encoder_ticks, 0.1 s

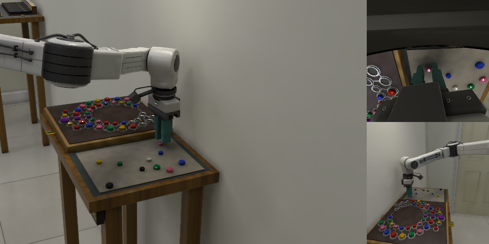R joints 62 88 -102 94 87 -78 38, 862 -224 26, 0 0 -100, -9 -100 0, 21. Torso joints 497. Base. Camera 108 -1163 600, 61 69 -40, 76 -65 4
2754,3048,883,3117,3037,1164,2478,21,497,0,0,2048

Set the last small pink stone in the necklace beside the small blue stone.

2752,3042,879,3114,3032,1166,2477,21,497,0,0,2048
